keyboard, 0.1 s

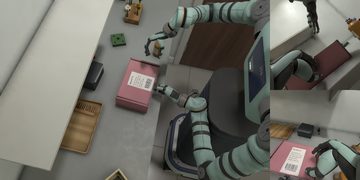R 122 796 604, -6 84 -54, -82 27 50, 41, tips 11 12 103, 19 66 106, 2 65 106. L 161 942 508, -58 69 44, 68 70 -21, 12, tips 13 -27 104, 18 -52 105, 3 -52 105. Base. Camera 982, 5 88 47, 100 -5 0

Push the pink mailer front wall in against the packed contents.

R> d9 r7 w9 L> d1 r3 s3
